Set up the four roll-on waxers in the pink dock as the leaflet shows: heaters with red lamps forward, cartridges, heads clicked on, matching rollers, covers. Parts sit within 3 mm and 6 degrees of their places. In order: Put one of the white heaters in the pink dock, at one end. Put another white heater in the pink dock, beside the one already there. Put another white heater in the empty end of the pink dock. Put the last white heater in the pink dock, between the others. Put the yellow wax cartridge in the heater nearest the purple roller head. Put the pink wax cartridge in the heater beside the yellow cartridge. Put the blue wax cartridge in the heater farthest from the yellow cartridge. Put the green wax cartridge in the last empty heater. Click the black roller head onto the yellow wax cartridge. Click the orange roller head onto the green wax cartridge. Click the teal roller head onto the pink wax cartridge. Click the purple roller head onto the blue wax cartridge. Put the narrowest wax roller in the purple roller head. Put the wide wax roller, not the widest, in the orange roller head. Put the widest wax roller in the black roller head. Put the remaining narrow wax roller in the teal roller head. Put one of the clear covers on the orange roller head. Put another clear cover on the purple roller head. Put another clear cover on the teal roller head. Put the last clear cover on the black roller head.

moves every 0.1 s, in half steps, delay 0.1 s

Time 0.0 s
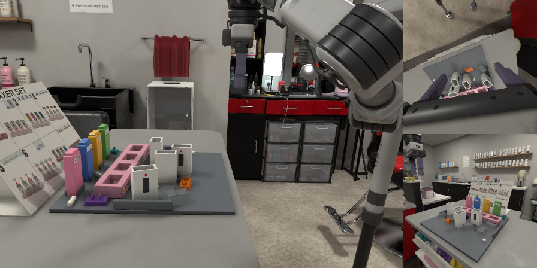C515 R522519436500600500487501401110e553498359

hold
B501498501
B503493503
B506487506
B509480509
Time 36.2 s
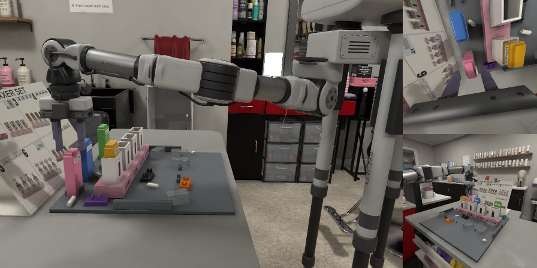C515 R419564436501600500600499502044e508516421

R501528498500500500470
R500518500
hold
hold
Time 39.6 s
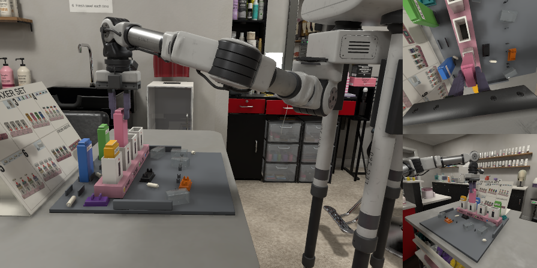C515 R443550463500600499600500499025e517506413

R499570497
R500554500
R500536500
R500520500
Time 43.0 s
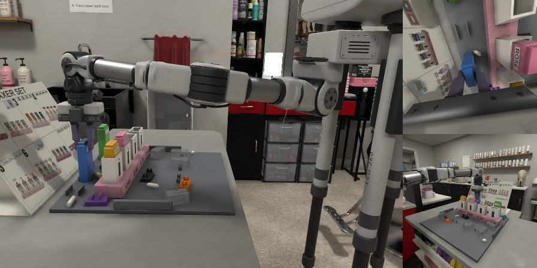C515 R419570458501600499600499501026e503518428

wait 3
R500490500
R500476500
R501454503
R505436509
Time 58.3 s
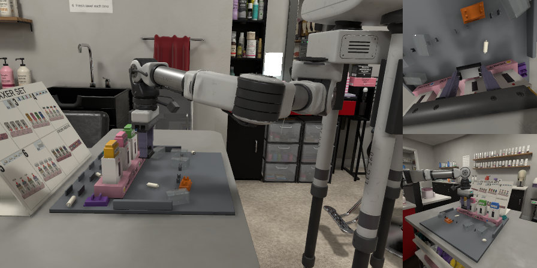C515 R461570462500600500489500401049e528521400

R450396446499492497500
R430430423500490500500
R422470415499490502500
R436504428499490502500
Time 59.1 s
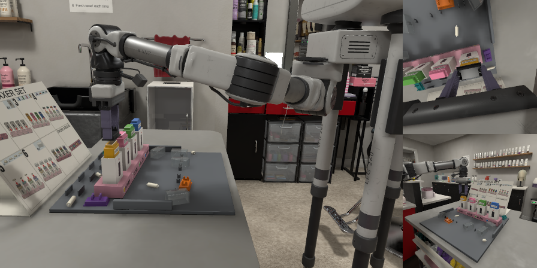C515 R443555441500600500498500400049e524512404

hold
R500502500500498500500
R500508500
R500516500
R500520500
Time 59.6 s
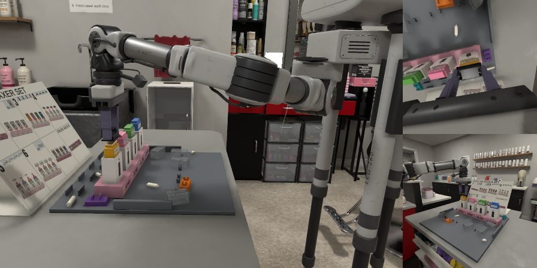C515 R443555441500600500499500400049e524513404

R500522500
R500522500
R500524500
R500522500501500498500
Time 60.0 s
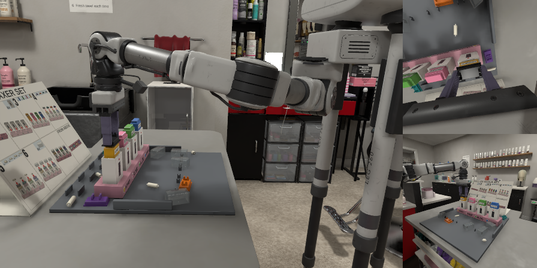C515 R443559441499600500499500400049e525514403

hold
hold
R500502500
R500490500
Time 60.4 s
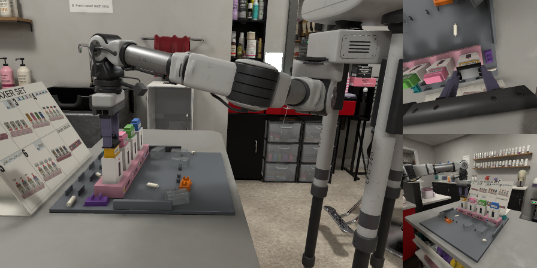C515 R443560441500600500499500400049e525515403

R500476500
R502466501
R502476501
R500490500
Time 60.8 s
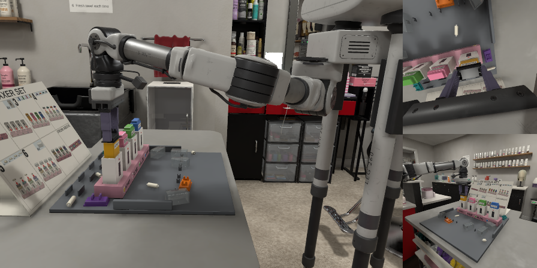C515 R443555441500600500499500400049e524513404

hold
hold
hold
R501512498
R501526498
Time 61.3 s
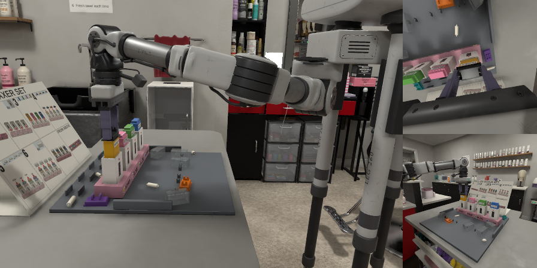C515 R443555441500600500499500400049e524513404

R500528500
R500518500500500500514
R500508500500500500511
hold
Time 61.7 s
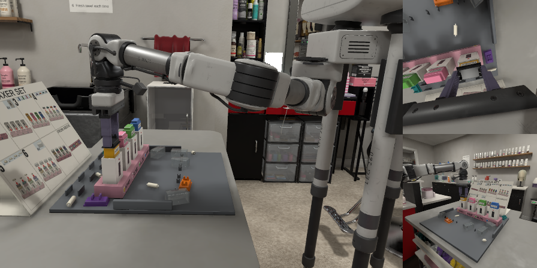C515 R443560441500600500499500400049e525515403

hold
hold
hold
R502494501
R504466502500498500500
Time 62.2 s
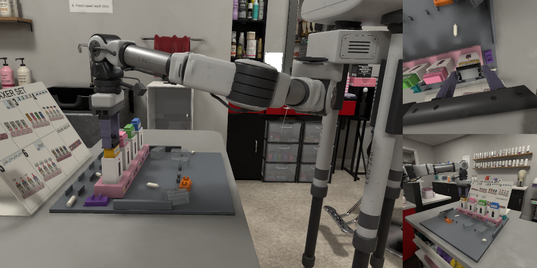C515 R443560441500600500499500400060e525515403

R510440502500492500500
R526450506500474500500
R549482508500454500484e538464480
R572510511501434498500e555470468
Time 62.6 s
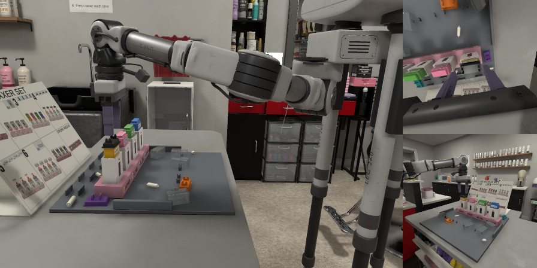C515 R445551441500600500507500400060e526510403

R586524514501422498500e563478463
R594548517501416498500
R594570515501412498500
R596584516501412498500
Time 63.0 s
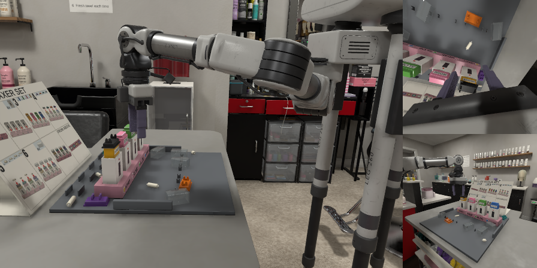C515 R462556444500600500555500417051e538506396

R594588515501414498500
R592586516501416498500
R584580515501422498500
R563560512500442500500
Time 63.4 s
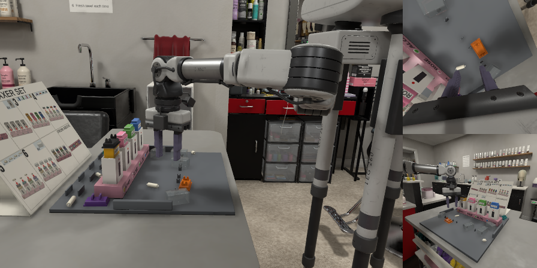C515 R481573448500600500593500464044e550508390

R540538508500462500500
R519518502
R506506501501494498500
hold
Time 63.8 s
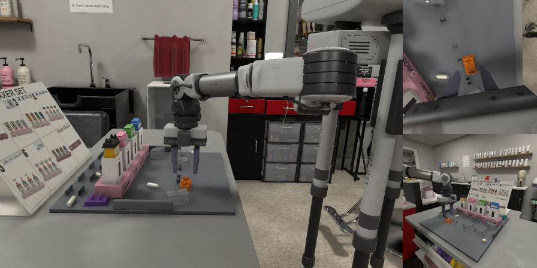C515 R490582450500600500600500493044e555509388

hold
R500522500500502500500
R500544500
R500548500500502500500
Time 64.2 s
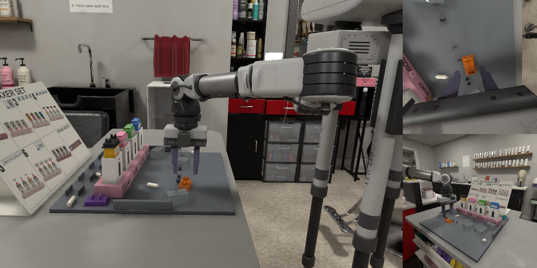C515 R490583450501600500600499494044e555510388

R497534501500502500470
R500518500
hold
hold
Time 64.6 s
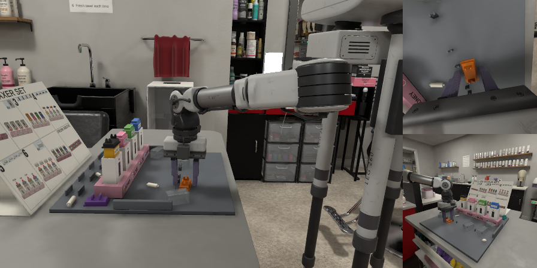C515 R490591450501600500600499492044e553514388

hold
hold
hold
R500492500
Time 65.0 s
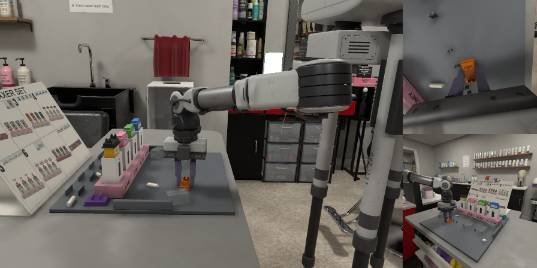C515 R490591450501600500600499492025e553514388

R497480501
R496462503
R490446507
R473434520500498500500
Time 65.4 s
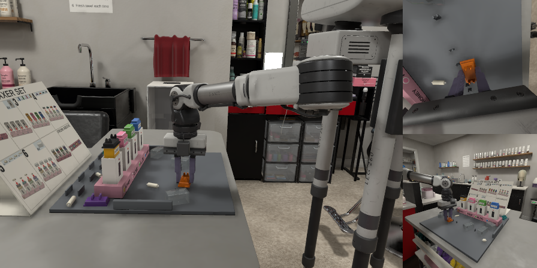C515 R490587450501600500600499492025e554512388

R453430540
R432430557500498500500
R418430568500498500500
R409430572500496500500
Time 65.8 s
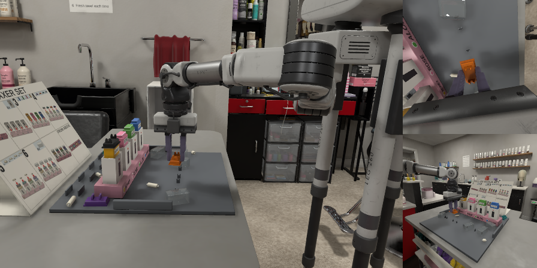C515 R481573457501600500600499493025e544505393

R408430574
R408434574501496503500
R410444575501496503500
R414464570
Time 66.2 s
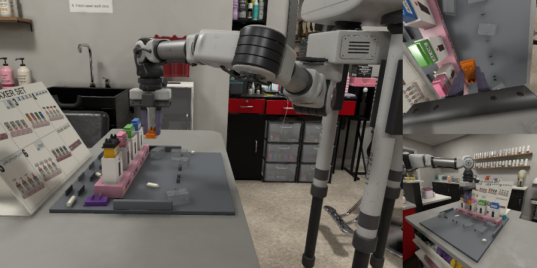C515 R462559472501600500600499496025e525500408

R419484564500498500500
R439500546
R461506531499498502500
R483506512
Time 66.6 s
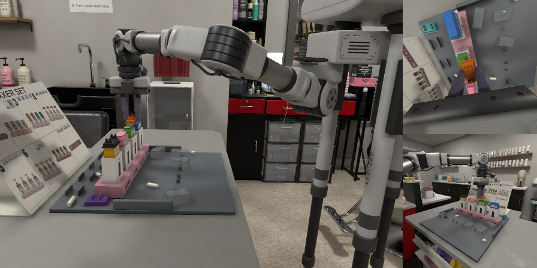C515 R446554484502600500600498498025e512499423

R494502504
hold
hold
R500508500
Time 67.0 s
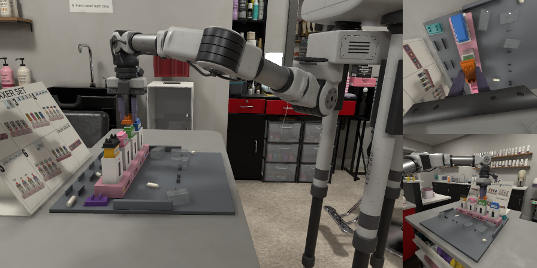C515 R444555486501600499600499498025e510500425

R500514500
R500520500
R502522501
R503524499
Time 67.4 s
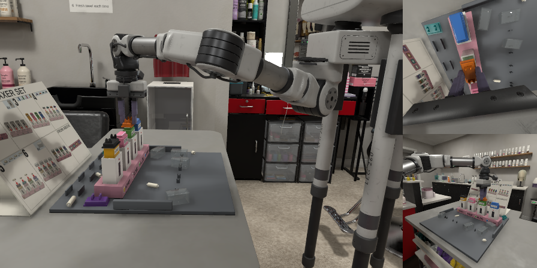C515 R444558486501600499600499498025e510501425

R501524498
R500524500
hold
hold
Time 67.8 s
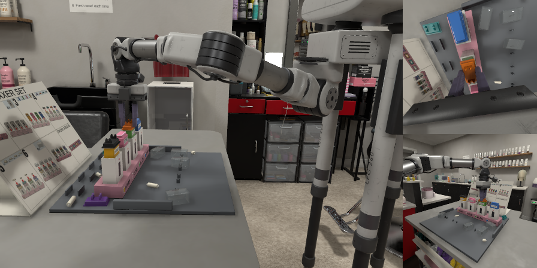C515 R444560486500600499600500498025e510502424

R500504500
R500492500
R500478500
R500466500
R500474500
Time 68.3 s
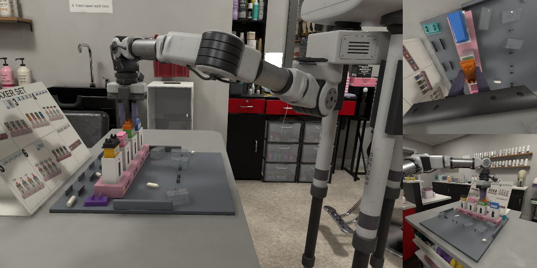C515 R444558486501600499600499498025e510501424

R500490500500502500500
R500498500
hold
R500500500
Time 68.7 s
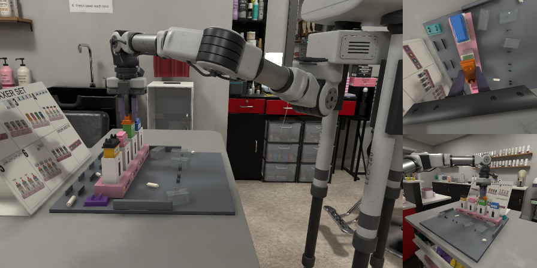C515 R444555486501600499600499498025e510500425

R500514500
R500526500
R500526500
R500518500500500500515
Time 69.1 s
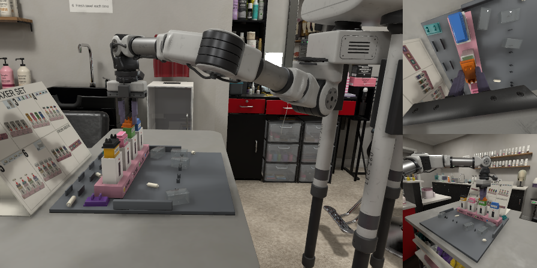C515 R444558486501600499600499498025e510501425

R500508500500500500511
hold
R500502500
R500496500
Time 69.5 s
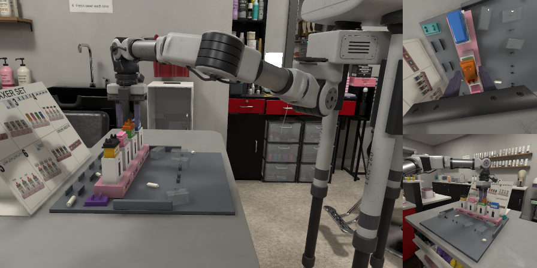C515 R444560486501600499600499498040e509502424

R499474502500496500500
R495450506500490500500
R486438520500474500508
R476444533500456500500
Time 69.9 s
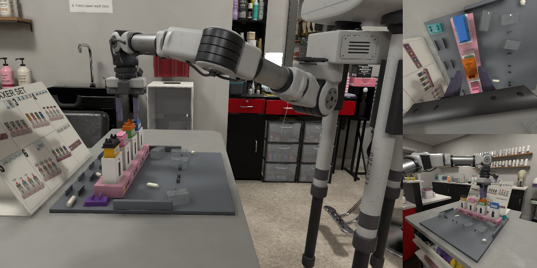C515 R443553487501600499600499503036e510500425

R464476549500436500500
R455514559500422500500
R451554563500414500500
R451580563500412500500
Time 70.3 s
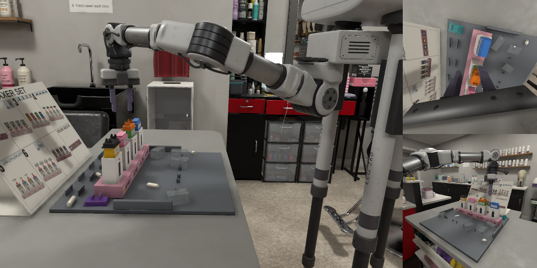C515 R435551497501600500588499548038e505497437

R451596563500412500500
R451602563499414502500
R453600562499418502500
R459594556499424502500
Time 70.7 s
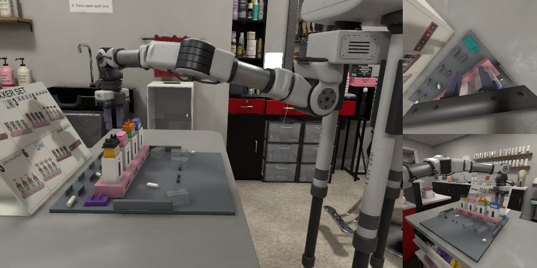C515 R425570510501600499544500590038e496505452

R467570542499442502500
R478546527501462503500
R490522513501482503500
hold
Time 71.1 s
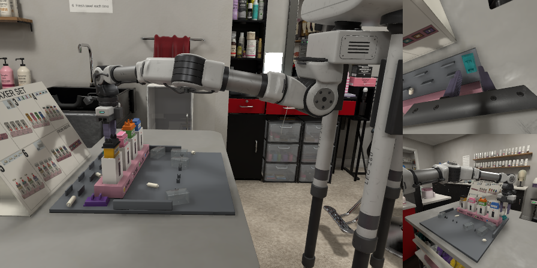C515 R419582517501600499508500600038e492514464

R498502499500500500500
hold
hold
R500524500
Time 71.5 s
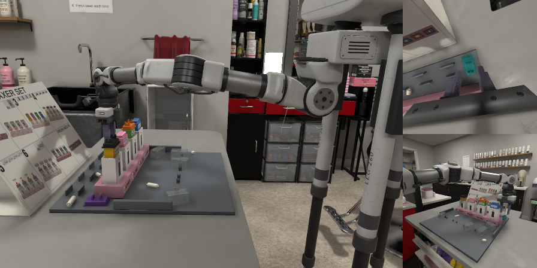C515 R419583517501600499507501600038e492515465

R501544498
R501548498
R500532500500500500476
R500516500
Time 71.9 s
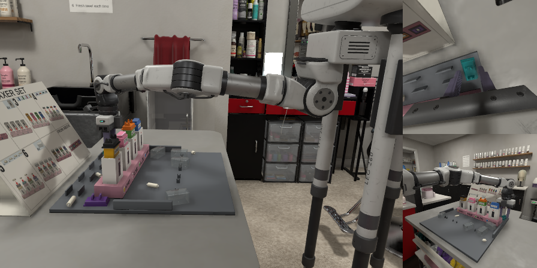C515 R419590517501600499507501600038e491518465

R500508500
hold
hold
hold
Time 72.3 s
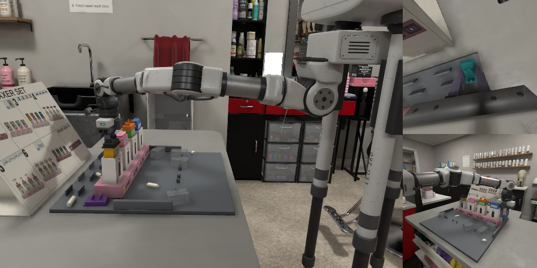C515 R419592517501600499507500600026e491520465

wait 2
R500486500
R501470498500498500500
R506444487500490500500
R511422472500478500500
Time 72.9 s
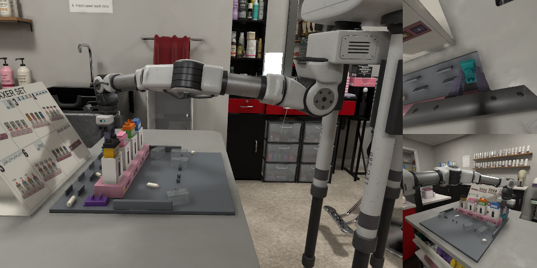C515 R419588517501600499506501600025e491518465

R523404447500456500500
R533400425500436500500
R540398408501422498500
R543400403499418497500e548434412
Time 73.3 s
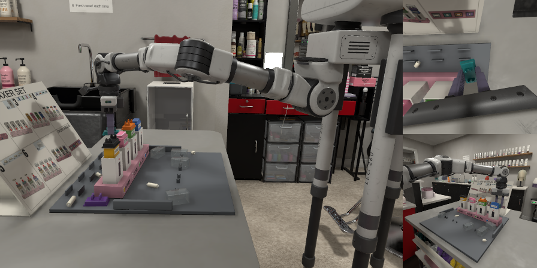C515 R424569505499600500472500596025e496506453

R544404401499416497500e547462409
R544412401499414497500e544484410
R542442400501414498500e548494412
R542474400501416498500e549502415
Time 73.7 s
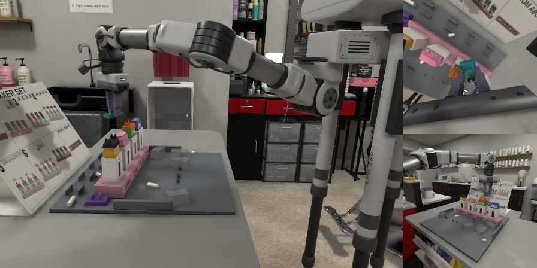C515 R433550485500600500422500563025e506496435

R542512405501418498500e548518416
R538534414499424497500e545518426
R528538436499444497500
R518526457500464500500
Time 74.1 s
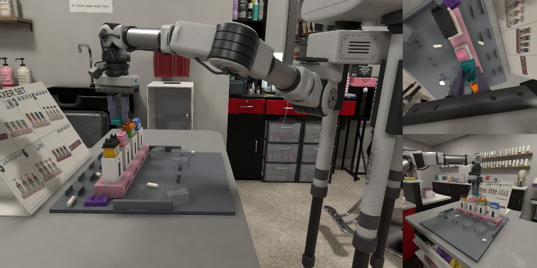C515 R442553467500600500401500513025e516498418

R509514480500482500500
hold
hold
hold
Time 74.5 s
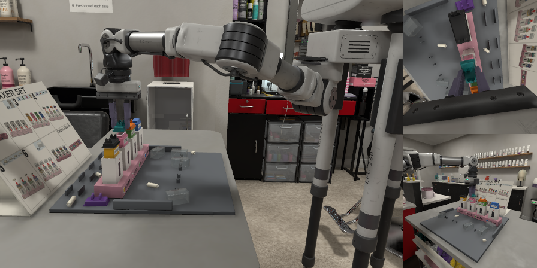C515 R444555463500600500400500501025e520498414

R500508500
R500516500
R500522500
R498522499
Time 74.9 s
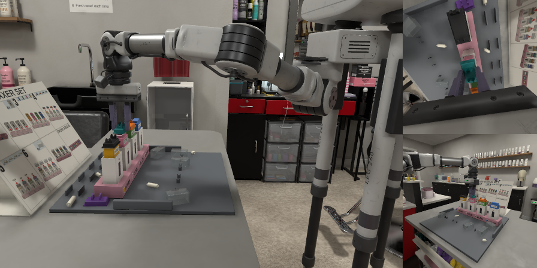C515 R444557463501600500400501501025e519499413

R498522499
R500524500
R500522500
hold
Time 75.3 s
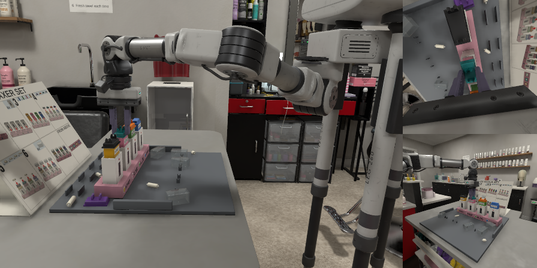C515 R443560463500600500400500501025e519500413

hold
R500502500
R500490500
R500476500
R500466500
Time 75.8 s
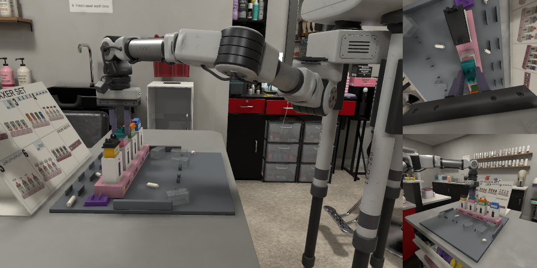C515 R443559463501600500400500501025e519500413

R500474500
hold
hold
hold
R502512501
